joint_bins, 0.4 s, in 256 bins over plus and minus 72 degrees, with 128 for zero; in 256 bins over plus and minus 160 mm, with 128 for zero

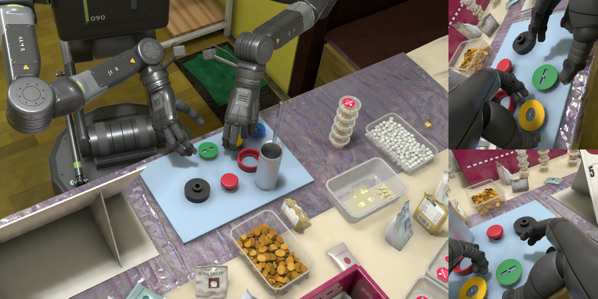R joints 89 4 -102 121 17 -100 162, 425 128 67, 36 62 -69, 87 -49 0, 81, tips 15 -1 124, 24 95 125, 6 95 125, -10 40 66, -21 39 59. L joints 54 72 -51 135 56 -62 33, 422 226 41, 0 0 -100, -88 48 0, 55, tips 15 -12 124, 24 -82 126, 6 -81 125, -10 -40 66, -22 -39 60. Torso joints 152. Base. Camera 1321 -130 1139, -60 23 -77, 29 96 6

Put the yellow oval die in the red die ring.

128 128 128 128 128 128 128 216 128 128 128 128 128 128 128 128 128 128 128 128 128 128 128 127 128 127 128 126 129 128 139 128 130 128 128 127 128 128 127 128 128 128 128 128 128 128 128 128 128 128
